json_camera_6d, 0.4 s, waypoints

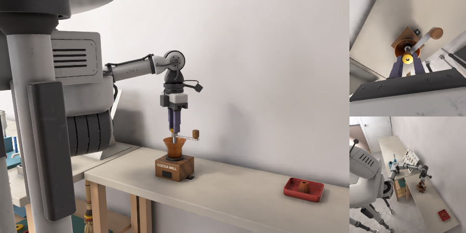R -1 38 1025, 1 98 21, 42 19 -89, 26. Base. Camera 425, -1 -98 -21
{"arm": {"position": [-0.001, 0.038, 1.025], "rotation": [0.905, -0.099, 0.413, 0.424, 0.190, -0.885], "gripper": 0.026}, "base": [0.000, 0.000, 0.000]}

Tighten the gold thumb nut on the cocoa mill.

{"arm": {"position": [-0.002, 0.037, 1.026], "rotation": [0.912, -0.096, 0.398, 0.410, 0.192, -0.892], "gripper": 0.066}, "base": [0.000, 0.000, 0.000]}
